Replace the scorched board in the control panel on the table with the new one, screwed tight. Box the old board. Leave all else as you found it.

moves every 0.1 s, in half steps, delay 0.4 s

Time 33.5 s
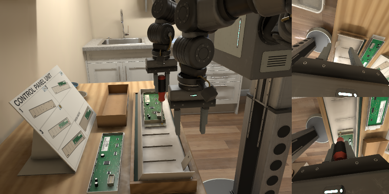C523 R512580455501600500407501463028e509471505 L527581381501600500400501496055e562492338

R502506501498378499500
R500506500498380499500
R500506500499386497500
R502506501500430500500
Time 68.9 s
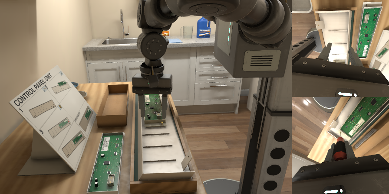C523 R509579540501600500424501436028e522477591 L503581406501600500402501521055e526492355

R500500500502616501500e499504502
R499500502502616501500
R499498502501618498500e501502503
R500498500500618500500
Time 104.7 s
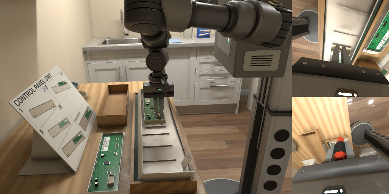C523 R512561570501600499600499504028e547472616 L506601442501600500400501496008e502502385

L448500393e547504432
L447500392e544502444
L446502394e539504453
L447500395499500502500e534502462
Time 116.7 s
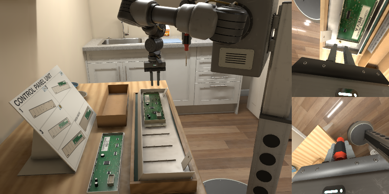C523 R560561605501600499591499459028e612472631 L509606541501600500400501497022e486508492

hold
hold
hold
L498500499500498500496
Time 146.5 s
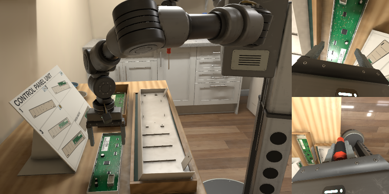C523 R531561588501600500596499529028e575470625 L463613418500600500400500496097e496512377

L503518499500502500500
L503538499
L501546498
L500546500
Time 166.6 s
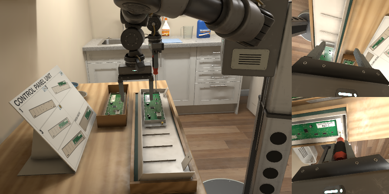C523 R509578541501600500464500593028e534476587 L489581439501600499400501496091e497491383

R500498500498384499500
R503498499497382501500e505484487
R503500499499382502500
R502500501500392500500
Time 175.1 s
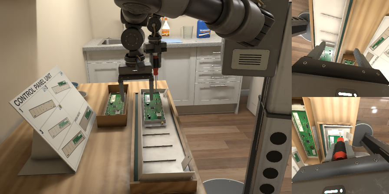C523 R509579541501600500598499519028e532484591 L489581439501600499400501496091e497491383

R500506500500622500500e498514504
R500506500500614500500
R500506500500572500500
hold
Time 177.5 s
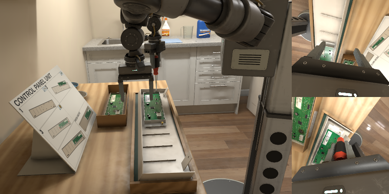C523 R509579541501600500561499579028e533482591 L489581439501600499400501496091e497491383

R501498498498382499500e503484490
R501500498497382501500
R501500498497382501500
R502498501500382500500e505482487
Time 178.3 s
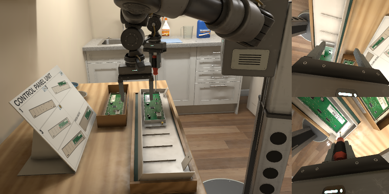C523 R509579540501600500405501532028e534475586 L489581439501600499400501496091e497491383

R502504501499432502500
R500508500500484500500
R500508500501546498500
R499506502503594499500
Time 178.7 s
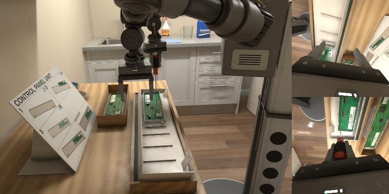C523 R509579540501600500415501447028e535472583 L489581439501600499400501496091e497490383

R499506502500616500500e497516510
R501506503500620500500
R501506503502620501500
R499506502502620501500
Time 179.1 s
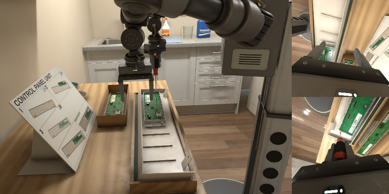C523 R509580540501600500413501451028e534473584 L489581438501600499400501496091e497490383

R499506502501620498500e495516509
R501506503500620500500
R502506501502620501500
R502506501500620500500
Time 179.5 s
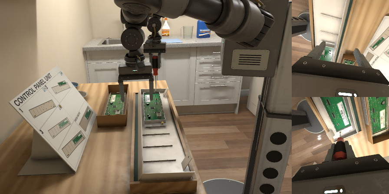C523 R509580540501600500407501537028e533477587 L489581439501600499400501496091e497491383

R501506503500620500500e497514510
R501506503501620498500
R500506500501620498500
R502506501500622500500
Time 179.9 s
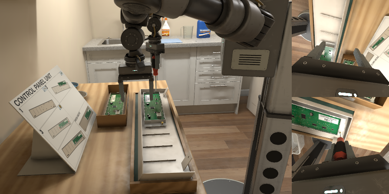C523 R509580541501600500471500596028e533480589 L489581439501600499400501496091e497491383

R502506501500620500500e498514508
R502506501500620500500
R501506498502622501500
R501506498503622499500
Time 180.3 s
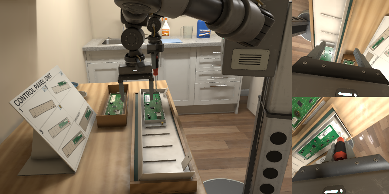C523 R509580541501600500556499583028e532483591 L489581438501600499400501496091e497491383

R500506500500620500500e498514508
R502506501500620500500
R500506500500622500500
R500506500500622500500
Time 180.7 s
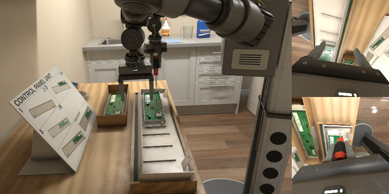C523 R510580541501600500598499519028e532484591 L489581439501600499400501496091e497491383

R500506500500622500500e497516505
R500506500500612500500
R500506500500570500500
R500506500500526500500
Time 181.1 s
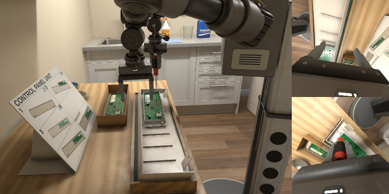C523 R510580541501600500568499427028e531489593 L489581439501600499400501496091e497491383

hold
hold
R500500500
R499494502500494500500
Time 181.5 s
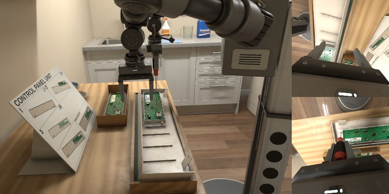C523 R510580540501600500512500401028e531490593 L489581438501600499400501496091e497490383

R499494502500452500500
R502496501498406499500e505482496
R502498501498386499500
R500498500499382502500
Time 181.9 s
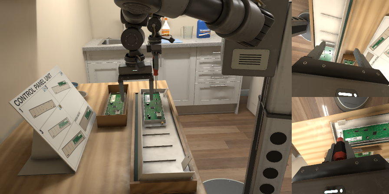C523 R510580540501600500511500401028e531490593 L489581439501600499400501496091e497491383

R500500500499382502500
R499500502500384500500e503486495
R499498502498382499500
R500498500498382499500e503484495
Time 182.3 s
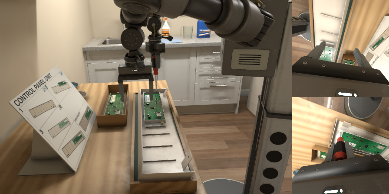C523 R510579541501600500572499430028e532487593 L489581439501600499400501496091e497491383

R500500500499382502500
R500500500499382502500
R500500500498382499500e503484490
R500500500498384499500
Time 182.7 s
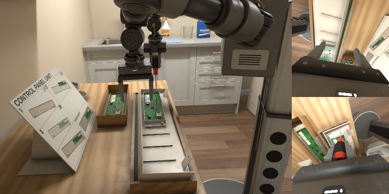C523 R509579541501600500599499513028e532484592 L489581439501600499400501496091e497490383

R498498499499382502500
R500498500499382502500
R500498500498382499500e503484490
R500500500498382499500
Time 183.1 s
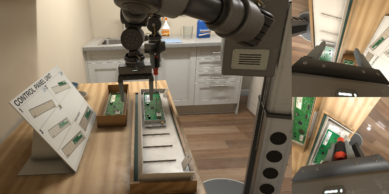C523 R509579541501600500552499585028e533481590 L489581439501600499400501496091e497490383

R501500498499382502500
R501500498499380502500e504484488
R501498498498382499500
R500498500498382499500
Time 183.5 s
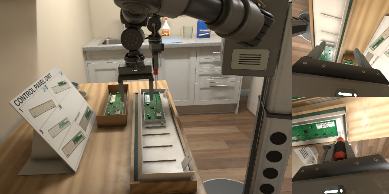C523 R509579541501600500467500594028e533478588 L489581439501600499400501496091e497490383

R500498500498382499500e504484488
R502500501500382500500
R503498499500382500500
R503500499498390499500
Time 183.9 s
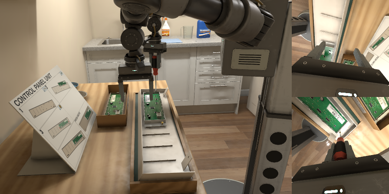C523 R509579540501600500405501533028e534475586 L489581439501600499400501496091e497490383

R500504500498432499500
R500510500500484500500
R500508500500546500500e497506501
R500506500502594501500e497510505
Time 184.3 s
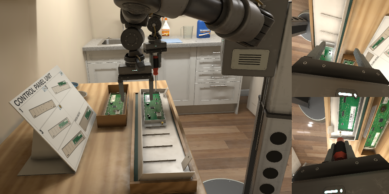C523 R509579540501600500415501447028e534472584 L489581439501600499400501496091e497490383

R499506502502614501500
R499506502500620500500
R498506504500620500500e496516512
R499506502502620501500
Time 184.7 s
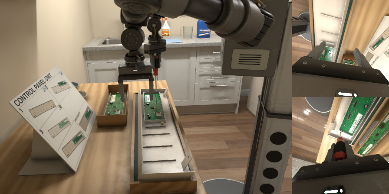C523 R509580540501600500413501451028e534473584 L489581439501600499400501496091e497491383

R501506503502622501500
R501506503502620501500
R501506503500620500500e496516507
R501506503501622498500
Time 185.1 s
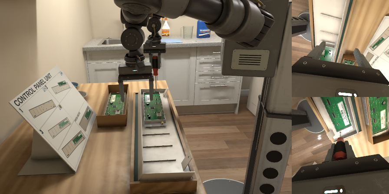C523 R509580540501600500407502537028e533476586 L489581439501600499400501496091e497491383

R501506503503622499500
R502506501503620499500
R502506501503620499500e494518506
R502506501500620500500
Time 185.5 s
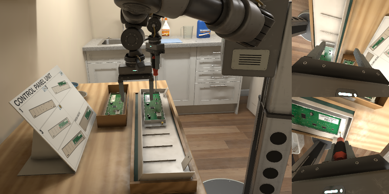C523 R509580541501600500471501596028e533480589 L489581439501600499400501496091e497491383

R503506504500620500500e498514508
R502506501500620500500
R502506501501620498500
R502506501501622498500
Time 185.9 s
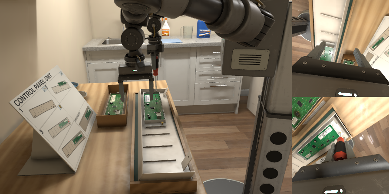C523 R509580541501600500556499583028e532483591 L489581438501600499400501496091e497491383

R502506501500620500500e499512506
R503506499500620500500
R501506498501620498500
R501506498501620498500
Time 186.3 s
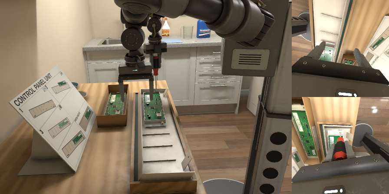C523 R509580541501600500600499507028e531486592 L489581439501600499400501496091e497490383

R500506500500622500500e497516505
R500506500500614500500
R500506500500570500500
R500506500500526500500
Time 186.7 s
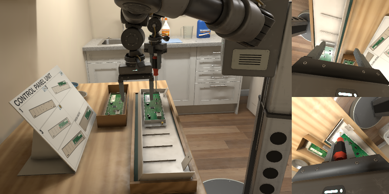C523 R510580541501600500576499435028e531488593 L489581439501600499400501496091e497491383

hold
hold
R500500500e503492499
R500494500500494500500e505480498
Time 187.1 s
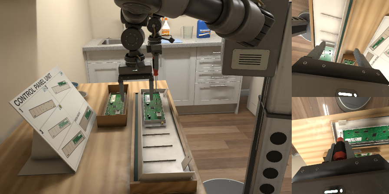C523 R510580540501600500511500401028e530490593 L489581439501600499400501496091e497491383

R502494501498456499500e508470493
R502496501497414501500
R502498501499394502500
R501498503500392500500e502484492
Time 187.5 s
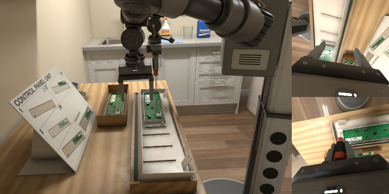C523 R509580540501600500511500401028e531489593 L489581439501600499400501496091e497491383

R499500502500390500500
R497500501498390499500
R500500500498390499500
R500498500499390502500
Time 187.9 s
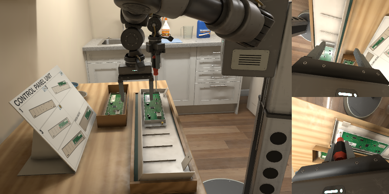C523 R510579541501600500568499427028e532484591 L489581439501600499400501496091e497491383

R500498500499390502500
R500498500500392500500
R500500500498392499500
R500500500498392499500e504486493
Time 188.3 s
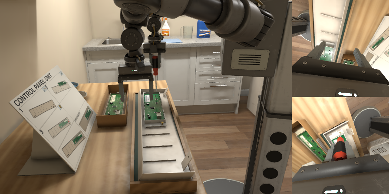C523 R509579541501600500600499502028e532482591 L489581439501600499400501496091e497491383

R499500502499390502500
R498498499499388502500
R500498500498390499500e502486492
R501500498498390499500
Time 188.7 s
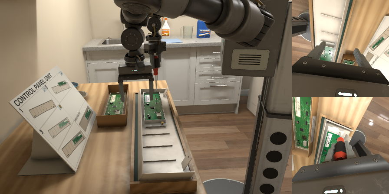C523 R509579541501600500567499574028e533480589 L489581439501600499400501496091e497491383

R501500498497392501500
R498498499497392501500e504484488
R500498500500390500500
R501498498500390500500
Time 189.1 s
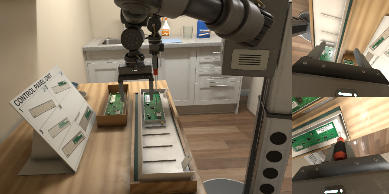C523 R509579541501600500489500599028e533478588 L489581439501600499400501496091e497490383

R503500499498390499500
R500500500498390499500e504486488
R500500500497390501500
R503498499497390501500
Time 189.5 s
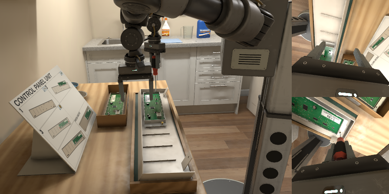C523 R509579540501600500420501559028e534475585 L489581439501600499400501496091e497490383

R503498499500392500500
R502500501500398500500e501486485
R500506500500436500500
R500512500500486500500
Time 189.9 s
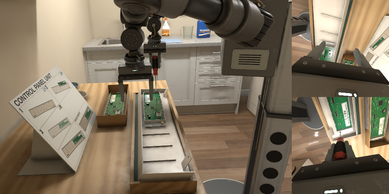C523 R509580540501600499402501480028e535472584 L489581439501600499400501496091e497491383

R500510500500542500500e493522512
R499508502500584500500e494526520
R499508502500602500500e495522518
R499508502500606500500e495518513
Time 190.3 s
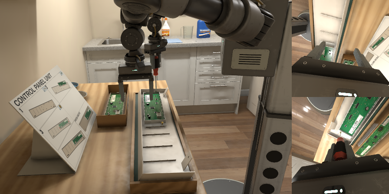C523 R509580540501600500429501429028e534471581 L489581438501600499400501496091e497490383

R499508502500608500500e495518513
R499508502502610501500e495520513
R499508502502608501500e494520511
R499508502500606500500e496518512
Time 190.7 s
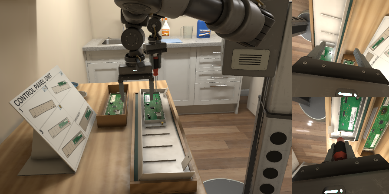C523 R509580540501600500404501472028e534474584 L489581439501600499400501496091e497491383

R501508503500608500500e496518512
R501508503502610501500e495518509
R501508503502608501500e496516512
R501508503500606500500e495518509
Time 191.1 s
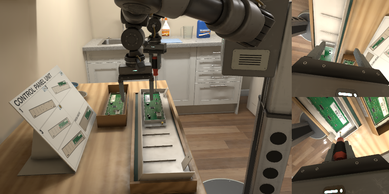C523 R509580540501600500418501558028e533477587 L489581438501600499400501496091e497491383

R501508503501608498500
R501508503501602498500
R502508501500564500500
R502508501500524500500
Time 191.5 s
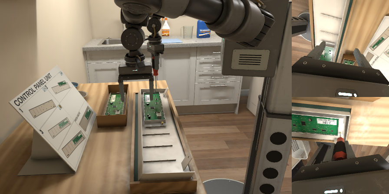C523 R509580540501600500485500599028e533480589 L489581438501600499400501496091e497490383

hold
hold
R501508503501550498500
R501508503501598498500e497514505
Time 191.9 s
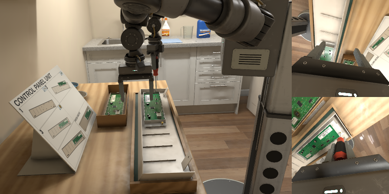C523 R509580541501600500541500591028e532482590 L489581439501600499400501496091e497490383

R502508501500614500500e497514505
R502508501502616501500e495516504
R502508501501616498500e494520506
R502508501501616498500e496518507
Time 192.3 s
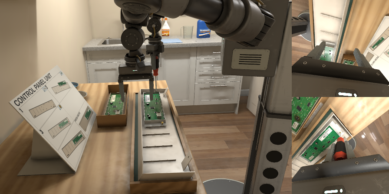C523 R509580541501600500562499578028e532483591 L489581438501600499400501496091e497491383

R502508501500616500500e496520507
R502508501500618500500e496520507
R502508501500618500500e496520507
R500508500500612500500e495520504
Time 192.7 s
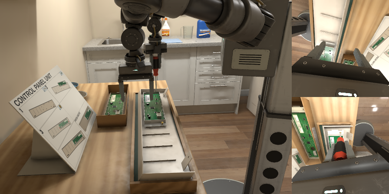C523 R509580541501600500600499504028e531485591 L489581438501600499400501496091e497490383

R500508500501586498500e495518504
R499500502500470500500e501496498
hold
R500500500
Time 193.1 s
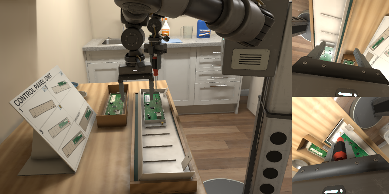C523 R510580541500600500576500435028e531487592 L489581439501600499400501496091e497490383

hold
R500500500500502500500
R500492500
R500470500
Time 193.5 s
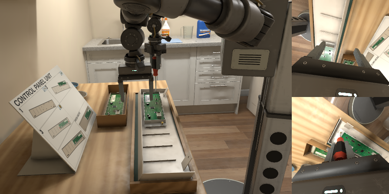C523 R509580541501600500572500431028e531488592 L489581439501600499400501496091e497490383

R500448500
R502434501e524444497
R502436501e530432491
R501446498e524446493
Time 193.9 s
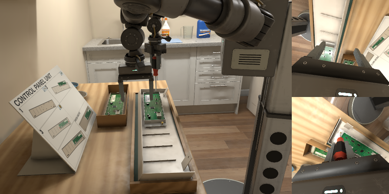C523 R509580541501600500572500430028e531487592 L489581439501600499400501496091e497490383

R501462498
R500482500
R499496502
hold
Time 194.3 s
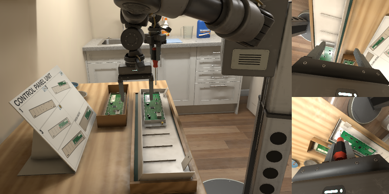C523 R510566541500600500572500430028e537474591 L489581439501600499400501496091e497490383

hold
B500500502
B500500512
B500500529
